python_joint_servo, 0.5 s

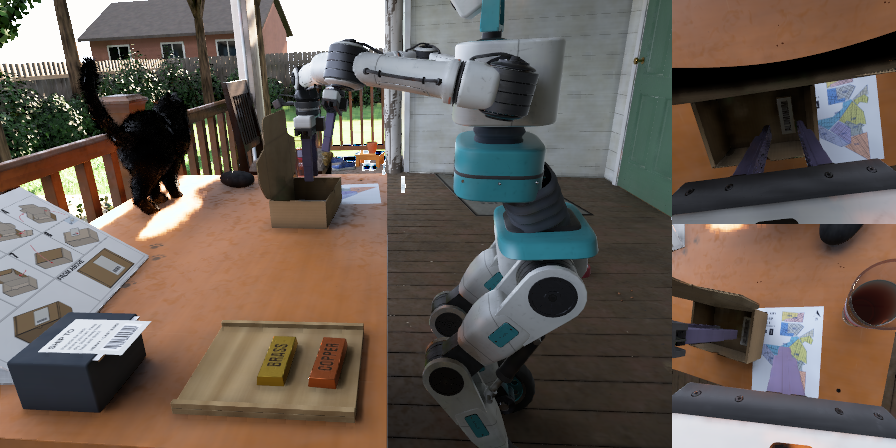R joints 104 53 -102 89 -68 71 -152, 534 -227 139, 11 36 -93, 10 -93 -35, 0. L joints 101 -4 -105 57 -73 83 -117, 527 -45 100, 1 0 -100, 8 -100 0, 48. Torso joints 274. Base. Camera 127 1146 413, 25 -90 -35, -97 -25 -5
right.servo_j([1.808, 0.921, -1.784, 1.555, -1.189, 1.247, -2.649])
right.gripper.move(0.000)
left.servo_j([1.755, -0.069, -1.832, 0.997, -1.271, 1.442, -2.037])
left.gripper.move(0.048)
torso.move(0.274)
base.move(0.000, 0.000, 0.000)

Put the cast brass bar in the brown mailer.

right.servo_j([1.809, 0.922, -1.784, 1.557, -1.190, 1.247, -2.648])
left.servo_j([1.854, 0.302, -1.838, 1.429, -1.278, 1.434, -1.791])
